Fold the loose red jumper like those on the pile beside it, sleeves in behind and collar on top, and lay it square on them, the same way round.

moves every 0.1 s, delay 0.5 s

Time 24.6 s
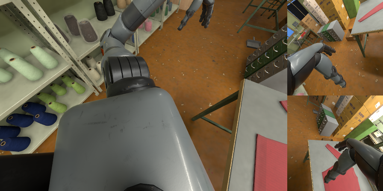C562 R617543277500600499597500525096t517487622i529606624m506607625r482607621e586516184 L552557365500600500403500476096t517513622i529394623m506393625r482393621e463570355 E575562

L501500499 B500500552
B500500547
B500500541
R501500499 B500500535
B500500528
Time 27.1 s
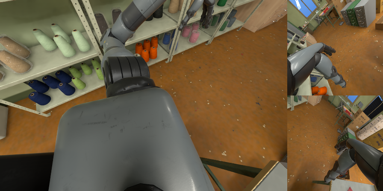C562 R617543276500600499597501525096t517487622i529606623m506607625r482607621e586516184 L553557364500600500403500476096t517513622i529394623m506393625r482393621e462569355 E575562

B499500488
B499500479
L503501499 B500500471
R502501498 B500500464
B500500457
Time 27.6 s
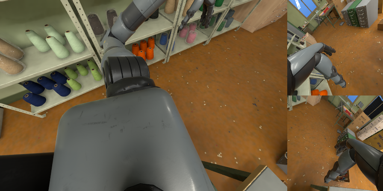C562 R617543276500600499597501525096t517487622i529606623m506607625r482607621e586516184 L553557364500600500403500476096t517513622i529394623m506393625r482393621e463569355 E575562

B500500451
L500499499 B500500445
R501500499 B500500440
B500500434
L501500499 B500500430
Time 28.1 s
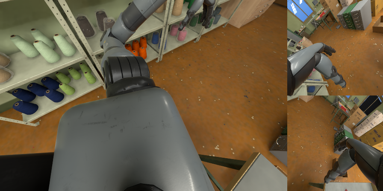C562 R617543276500600499597500525096t517487622i529606623m506607625r482607621e586516184 L553557364500600500403500476096t517513622i529394623m506393625r482393621e463569355 E575562

B500500426
B500500422
R500500499 B500500420
B500500418
B500500417
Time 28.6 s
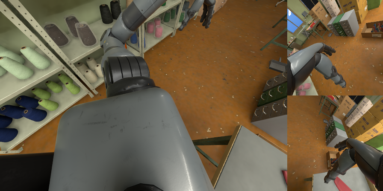C562 R617543276500600499597500525096t517487622i529606623m506607625r482607621e586516183 L553557364500600500403500476096t517513622i529394623m506393625r482393621e463569355 E575562

B500500416
B500500417
B500500418
B500500421
B500500424
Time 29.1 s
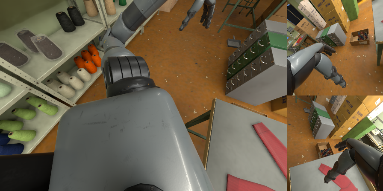C562 R617543276500600499597500525096t517487622i529606623m506607625r482607621e586516183 L553557364500600500403500476096t517513622i529394623m506393625r482393621e463569355 E575562

B500500427
B500500431
B500500436
B500500442
B500500447
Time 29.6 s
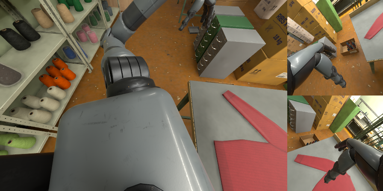C562 R617543276500600499597500525096t517487622i529606623m506607625r482607621e586516183 L553557364500600500403500476096t517513622i529394623m506393625r482393621e463569355 E575562

B500500454
L499500501 B500500461
R499499501 B500500468
B500500475
R499500501 L499500500 B500500483
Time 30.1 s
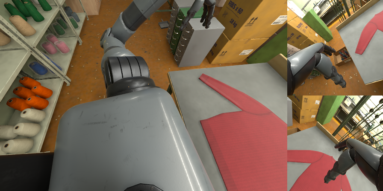C562 R617543276500600499597500525096t517487622i529606623m506607625r482607621e586516183 L553557364500600500403500476096t517513622i529394623m506393625r482393621e463569355 E575562

R499500501 L498500500 B500500491
hold
hold
R500500500
hold
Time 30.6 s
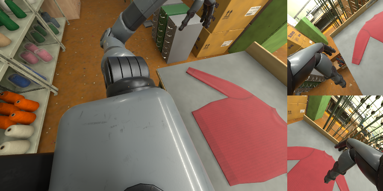C562 R617543276500600499597500525096t517487622i529606623m506607625r482607621e586516184 L553557364500600501403500476096t517513622i529394623m506393625r482393621e463569355 E575562

hold
E494500
E476498
E447494
E415490
E385486
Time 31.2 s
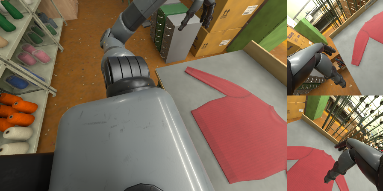C562 R617543276500600499597500525096t517487622i529606623m506607625r482607621e586516184 L553557364500600500403500476096t517513622i529394623m506393625r482393621e463569355 E575562

E363483
E351482
E349482
E358483
L501500500 E378485
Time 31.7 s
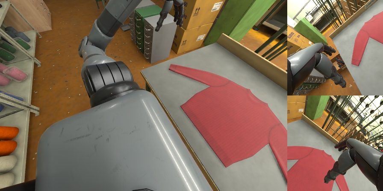C560 R598543311500600499584500554096t517487622i529606623m506607625r482607621e598517214 L509558375500600500415500447096t517513622i529394623m506393625r482393621e427570338 E557560

E406489
E440493
hold
hold
hold
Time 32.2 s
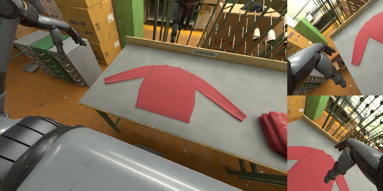C554 R513545359501600499522500598096t517487622i529606623m506607625r482607621e582518290 L406559342500600500477500403096t517513622i529394623m506393625r482393621e373572257 E512554

hold
hold
L500500499
hold
R499500499
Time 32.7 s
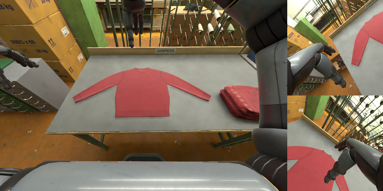C553 R487546359501600500501500600096t517487622i529606623m506607625r482607621e568519306 L385560320500600500498500400096t517513622i529394623m506393625r482393621e371572231 E500553

R497502498499500502500
R493505495497499505500
R489508492495498509500
R485510488493498512500e505508502
R481510484490499515500e505509502
R477510480487500519500e506514503
R474508477485500522500e508517503
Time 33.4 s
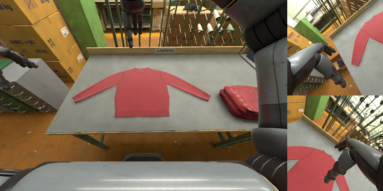C553 R485546359498600499501501600096t517487622i529606623m506607625r482607621e568520306 L385560320500600500498500400096t517513622i529394623m506393625r482393621e371572231 E500553

R473504473482501525500e509520503
R473499470478503527500e511522502 L500499500
R473493468473504529500e510524502
R475484469469506531500e512528501
R480476472465509533500e514529499
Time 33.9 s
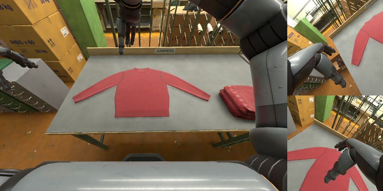C553 R474551350471594481496519598096t517487622i529606623m506607625r482607621e571527308 L385560320500600500498500400096t517513622i529394623m506393625r482393621e371572231 E500553

R487468478460511533500e516531497
R495460487455512533500e516532496 L501500500
R503454497451512533500e515533494
R514450509449511533500e514536492
R525448520448511533500e516535489
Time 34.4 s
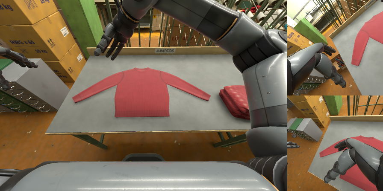C553 R457546332427548451483557580096t517487622i529606623m506607625r482607621e577540308 L385560320500600500498500400096t517513622i529394623m506393625r482393621e371572231 E500553

R537449530448510533500e516532487
R548454539448508533500e516532485
R557464546449507532500e513533484
R562480550448506530500e513533482
R563497551447505528500e513531480
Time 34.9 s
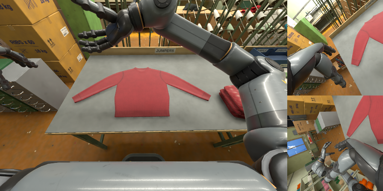C553 R458518331416455470449583521096t517487622i529606623m506607625r482607621e586557304 L385560320500600500498500400096t517513622i529394623m506393625r482393621e371572231 E500553

R561514549447503527500e512530478
R558529543447502526500
R553543537447501523500
R549554531449501519500e514520474
R549563528451504514500e515515474
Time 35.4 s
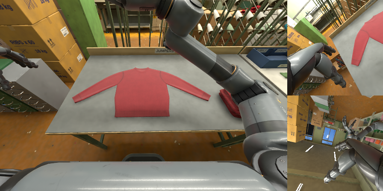C553 R488498356456424548410532469096t517487622i529606623m506607625r482607621e594572295 L385560320500600500498500400096t517513622i529394623m506393625r482393621e371572231 E500553

R552569525454507507500e518505475
R558571521458509501500e521495476
R561569512461510497500e523488477
R563563502463509494500e522482479
R560554491465507494500e520479480
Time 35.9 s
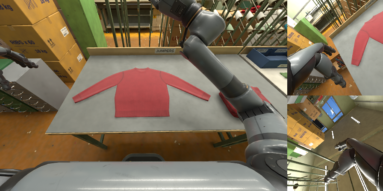C553 R519522379480488597411461477096t517487622i529606623m506607625r482607621e602583281 L385560320500600500498500400096t517513622i529394623m506393625r482393621e371572231 E500553

R554545481467505495500
R547537473469503495500
R540528469472501496500
R534519466474499498500e511477486
R528513464477498499500e510477485
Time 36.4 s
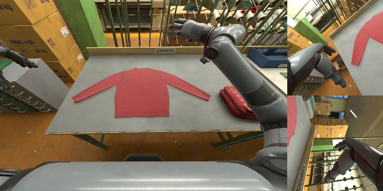C553 R552562384497559581410463524096t517487622i529606623m506607625r482607621e614576268 L385560320500600500498500400096t517513622i529394623m506393625r482393621e371572231 E500553

R523507465479497499500e508478487
R518502467481497500500e506481489
R515498470484497500500e504484492
R511497473486496500500e503486493
R508495477489496501500e502486495
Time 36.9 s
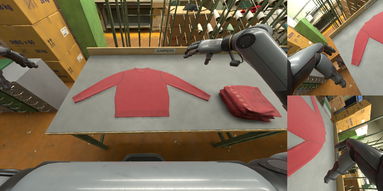C553 R575580366503592539410486540096t517487622i529606623m506607625r482607621e621564258 L385560320500600500498500400096t517513622i529394623m506393625r482393621e371572231 E500553

R506495480491497501500
R505496485493498500500
R504497489495498500500
R502497494497499501500
hold
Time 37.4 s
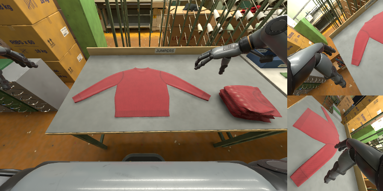C553 R583580348501599510407498537096t517487622i529606623m506607625r482607621e623555253 L385560320500600500498500400096t517513622i529394623m506393625r482393621e371572231 E500553

R500500500
hold
hold
R500501499m500499500r500499500 L500502501500501500500m500501500r500501500
R500503499t500502501i500498501m500497500r500497500 L501505502500503500500t500498501i500502501m500502500r500503500
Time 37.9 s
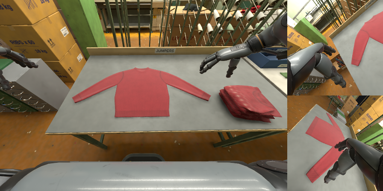C553 R585578341500600500406500534096t517487622i529606623m506607625r482607621e623553252 L385560320500600500498500400096t517513622i529394623m506393625r482393621e371572231 E500553

R501506500500501500500t500505501i500497501m500498500 L502509503500506500500t500495501i500503501
R501509500t500502501i500498501m500498500e501499496 L503514504500508500500t500498501i500502501m500502500
R502512499500502499500t500505501m500498500r500497500 L505518506500510500500t500495501m500502500r500503500
R502514499500502499500t500512503i500495501m500495500r501494500 L506521507500512500500t500488503i500505501m500504500r500505500
R502515499500502500500t500502501i500499501m500498500r500498500 L506524508500513500500t500498501i500501501m500502500r500502500
R502517498500503500500t500502500i500496500m500495500r500495500 L507527509500515500500t500498500i500504500m500505500r500505500
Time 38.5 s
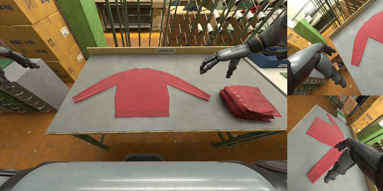C553 R585580341500600500406500534096t517489622i529604624m506605625r482604621e623554252 L386562321500600500493500400096t517511622i529396624m506395625r482396621e371573231 E500553

R502518499500503500500m500495500r500495500 L508529509500516500500m500505500r500505500
R503519499500503500500t500502499i500495499m500492500 L508531509500517500500t500498499i500505499m500507500r501507500
R503520498500503500500t500503499m500495500r500495500 L508531510501518499500t500497499m500505500
R503520498500503500500t500506500i499494500m500493500r500495500 L508531511501518499500t500494500i499506500m500507500r500505500
R503520498500503500500i499495500r500495500 L508531511500517500500i499505500r500505500
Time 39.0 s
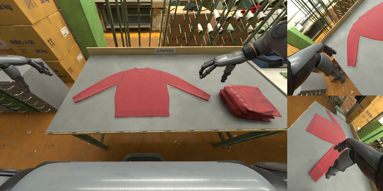C553 R586587340500600500408500538088t517496624i528600625m506601625r483600621e624554248 L389574325499600500470500405088t517504624i528400625m506398624r483400621e373578230 E500553

R503520499500503500500t500508500i499492500m500493500r500495500e500503496 L508531510500517500500t500492500i499508500m500507500r501507500
R502519499500503500500t500505500i500495500m500495500r500495500e500501497 L507529510500516500500t500495500i500505500m500505500
R502517498500502500500t500506500i500495500m500495500r500495500 L507527509500515500500t500494500i500505500m500507500r500505500
R502516498500502500500t500504500i499495500m500495500r500495500 L506524508501514500500t500496500i499505500r500505500
R502515499500502500500t500504500i500495500m500495500r500495500 L506522507501513500500t500496500i500505500m500505500r500505500
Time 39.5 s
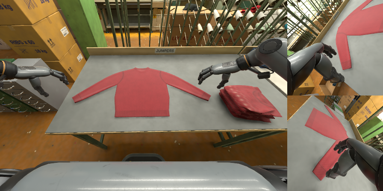C553 R588598339500600500410500543074t517501624i528592625m506591624r483591621e624557245 L394591331500600500440500420074t517499624i528408625m506408624r483409621e374581233 E500553

R502512499500502500500t500504500i500495500m500495500r500495500 L506519506500511500500t500496500i500505500m500505500r500505500
R502509499t500504500i500495500m500495500r500495500 L504515505500508500500t500496500i500505500m500505500r500505500
R501506500500501499500t500504500i500495500m500496500r500495500 L502511503500506500500t500496500i500505500m500505500
R500504500t499504500 L502507502500504500500t500496500m500503500
Rt500501500i500499500 Lt500499500i500501500m500501500r500501500
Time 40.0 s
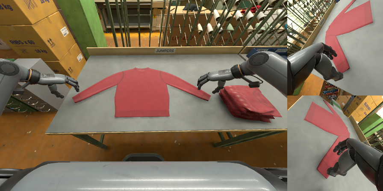C553 R589608338500600500412500547058t517509624i527583625m506583625r484584621e624559243 L398606335500600500419500441058t517491624i527417625m506417625r484417621e375584239 E500553

Rt500508500i500496500m500497500 Lt500492500i500504500m500502500
Rt500502500i500499500m500499500 Lt499498500i500501500m500501500
Rt500504500i500498500m500499500 Lt500496500i500502500
Rt500499500i500502500m500501500 Lt500501500i500498500m500499500
R500501500 L500501500t500501500
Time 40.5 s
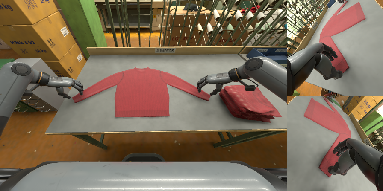C553 R589611338501600499413501549047t517514624i526577625m506578625r485578621e624560242 L399611337500600500414500450047t517486624i526423625m506423625r485422621e376585242 E500553

R501503499 L500503500
R501505499 L501504500
R501507499 L502506500
R500508499 L502507500
R500508499 L502507500
R501508499 L502507500
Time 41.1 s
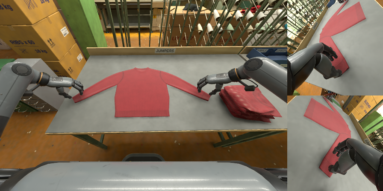C553 R589612338501600499413501549044t517517624i526577625m506577625r485577621e624560242 L399612337500600500414500449044t517483624i526423625m506423625r485422621e376585242 E500553

R501508499 L502507500
R500506499 L501505500
R500503500 L500503499
R500501500
L500501500
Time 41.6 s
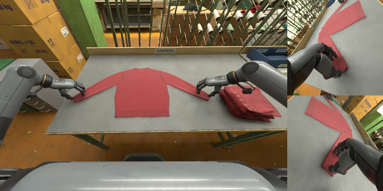C553 R590616338501600500413501549044t517517624i526577625m506577625r485577621e624562241 L400615337500600500414500449045t517484624i526423625m506423625r485422621e376586241 E500553

hold
hold
R500502500 L500502500r500501500
Rt500501500r500498500 Lt500499500r500503500
R500502500t500505500i500497500m500499500r501494500 Lt500494499i500503500m500501500r501506500
Rt500509499i500495500m500497500 Lt501489499i500505500m500503500
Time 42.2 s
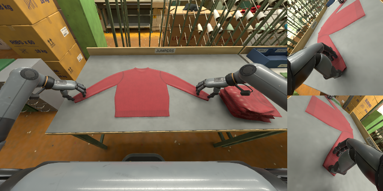C553 R590618338501600500413501549044t517517624i526577625m506577625r485577621e624563241 L401617337500600500414500449045t517484624i526423625m506423624r485422621e377587241 E500553

R501501500t501512498i499493499m500496499 Lt501486498i499507499m500504499e499498499
R500502500t501512498i499493499m500495499r500497500 L500502500t501487498i499508499m500505499r500503500
Rt501509498i500494499m500496499r500497500 Lt500491498i499508499m500505499r500504500
R500501500t500503500i500497500m500497500r500496500 Lt500497500i500504500r500504500
Ri500498500m500498500r500496500 Lt500501501i500502500m500503501r500504500
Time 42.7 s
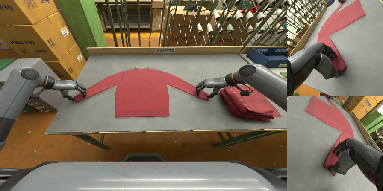C553 R590618338501600500413501549039t517520624i526575625m506576624r485573621e624563242 L401617337500600500414500449039t517479623i526425625m506424624r485427621e377587241 E500553

Ri500498500m500498501 Lt500503501r500504500
Rt500501500i500497500m500497500r500497500 Lt500501501i500502500m500502501
Rt500508498i500494499m500496500 Lt500495499i500505500m500503500r500503500
Rt501515496i499490498m500494499r500498500 Lt500491498i499507499m500504499
Rt502524491i499485496m500491498r500498500 Lt501482494i499511497m500507498r500502500
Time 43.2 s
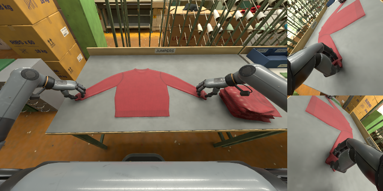C553 R590618338501600500413501549022t518531622i526569624m506571624r486568621e624563242 L401617337500600500414500449020t518468622i525432624m506430623r486432621e376586241 E500553

Rt503523490i499485495m500490497r500497500 Lt502479492i499514496m500509498r500503500
Rt502519491i499487495m500491497r500496500 Lt503479490i499514495m500509498r500503500
Rt503518491i499485494m500493498r500496500 Lt503481491i499514495m500508498r500504500
Rt503519490i499483494m500494499r500496500 Lt503480490i499516494m500507498r500503500
Rt504520489m500493498r500497500 Lt504479489i499517493m500507498r500503500
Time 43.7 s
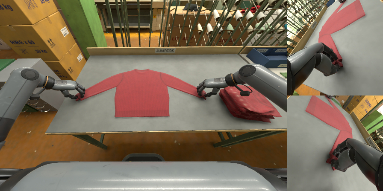C553 R590618337501600500413501549001t518544619i525560622m506564623r486564621e624563241 L401617337500600500414500449007t518460620i525439623m506435623r486436621e376586241 E500553

Rt504521489i498481493m500493498r500497500 L500501500t504478488i498519492m500508497r500503500
Rt504522488i498480492m500492497r500497500 Li498520492r500503500
Rr500497500 Lt504478488m500508497r500503500
Rt504523488m500491497 Lt504477487m500509497
Rt504523487i498480491r500498500 Li498521492r500502500
Rt504524487i498479491 Lt504476486i498521491m500509496
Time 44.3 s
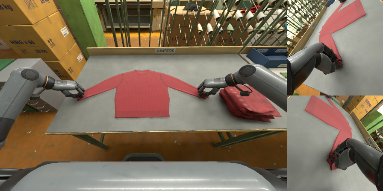C553 R590618338501600500413501549000t518547619i525560624m506558623r486558621e624563242 L401617337500600500414500449000t517453619i525440623m506442623r486442621e376586241 E500553

Rm500490496 Lm500509496r500502500
Rr500499500 Lt505475486i498521491m500510496
Rt504525486i498478491r500499500
hold
R500500500r500499500 Lt505474485i498522490r500501500
R499497500i498478490m500490495r500499500
R498492500500498500500t505526485
R497488500500497500500i498477490
R496486500500497499500
R494484499500497499500
R493483499499496500500m500489495r500499500
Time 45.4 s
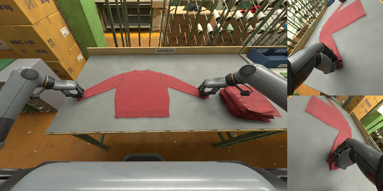C553 R590618337501600500413501549000t517546620i525559625m506557624r487553621e624563241 L401617337500600500414500449000t517454620i525442624m506443624r487447621e376586241 E500553

R493482499499496500500 L500502500
R492481499499496499500e501489504
R490479499500495499500
R488478498500495499500
R486478498499495499500
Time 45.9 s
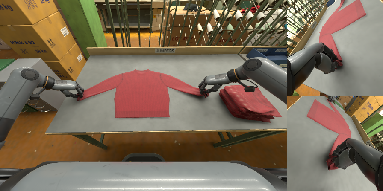C553 R587610337502600499410502543000t517546620i525559625m506557624r487553621e624561243 L401617337500600500414500449000t517454620i525442624m506443624r487447621e376586241 E500553

R484478498499494500500
R482478498499494500500
R480478497499494499500
R478479496500493499500
R476479496500493499500t505527485
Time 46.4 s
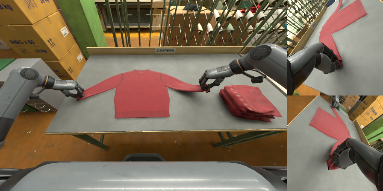C553 R582598336504600499406504535000t517546620i525559625m506557624r487552621e624556246 L401616337500600500414500449000t517454620i525442624m506443624r487447621e376586241 E500553

R474480496499494499500
R472481496500493499500 L499502500
R471484496500493499500i498476489
R470486495499493499500r500499500
R468487495499493499500m500488495
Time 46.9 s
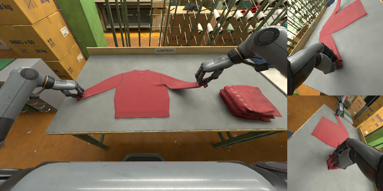C553 R570586335505600499403506523000t517546620i525559625m506557624r487552621e623554252 L401616337500600500414500449000t517454620i525442624m506443624r487447621e376586241 E500553

R467489495500493500500
R466492495500493500500t505527484
R466495495500493499500
R466497495500493499500e488502523
R466500495500493499500
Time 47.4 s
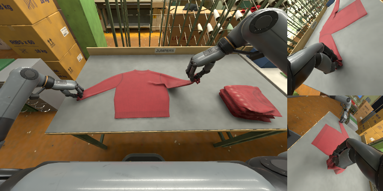C553 R554577332508600498401508510000t517547620i525559625m506557624r487551621e620555264 L401616337500600500414500449000t517454620i525442624m506443624r487447621e376586241 E500553

R466503494500493499500
R467505494500493499500
R468507495501493500500
R469510495501493500500
R471512495500493499500
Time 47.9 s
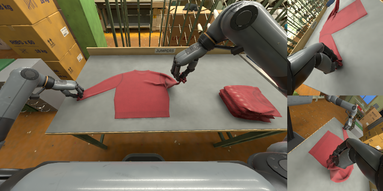C553 R536575330510599500401510496000t517547620i525559625m506556624r487551621e614558277 L401617337500600500414500449000t517454620i525442624m506443624r487447621e376586241 E500553

R473514496500493499500
R474516496500493499500
R476517496501493499500
R478518496501494499500
R480519497500494500500
